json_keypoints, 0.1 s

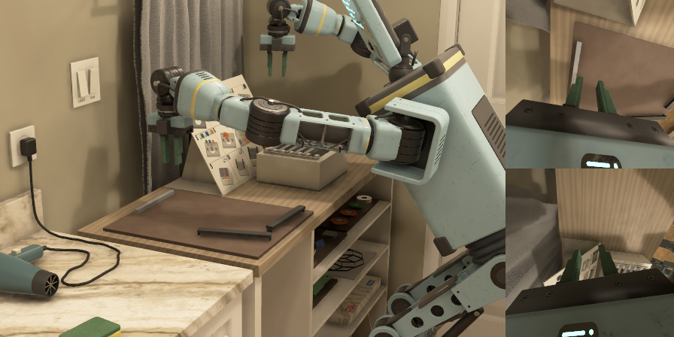R 611 -265 266, 1 0 -100, -96 -29 -1, 32. L 664 351 128, -1 -1 -100, -100 5 1, 26. Base. Camera -333 2147 706, 38 -88 -28, -92 -39 0
{"right": {"points": [609.2, -264.8, 385.8, 635.9, -257.2, 266.1, 585.7, -272.7, 265.5]}, "left": {"points": [665.7, 352.5, 248.4, 641.2, 352.0, 128.7, 686.9, 349.8, 128.1]}, "base": [0.0, 0.0, 0.000]}

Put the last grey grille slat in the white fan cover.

{"right": {"points": [609.7, -265.1, 385.8, 636.3, -257.4, 266.1, 586.1, -272.9, 265.5]}, "left": {"points": [689.4, 380.5, 224.4, 665.7, 380.9, 104.6, 711.4, 378.7, 104.3]}}
